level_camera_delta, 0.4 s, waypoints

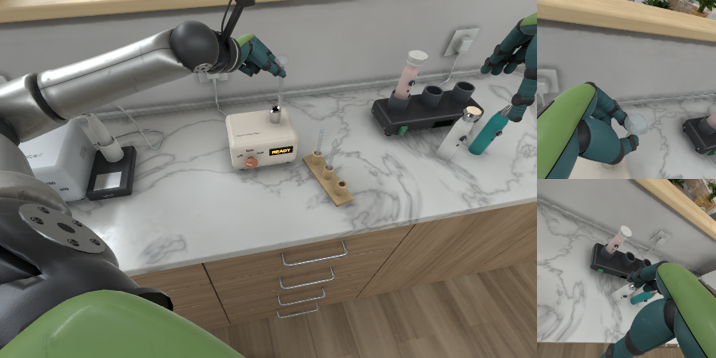R 348 250 370, 0 100 0, 18 0 98, 96, tips 15 -12 123, 21 106 124, 4 106 125, -13 107 122, -28 104 102. L 23 337 565, 76 64 14, 19 -2 -98, 0, tips 15 -37 124, 17 -57 125, 7 -45 63, -10 -42 56, -22 -42 51. Camera 1445, 0 78 62, 100 0 0

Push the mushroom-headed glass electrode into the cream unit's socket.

R500500500500500500500 L489513510500502500500t502491498i501509497m500500500r500500500l500500500
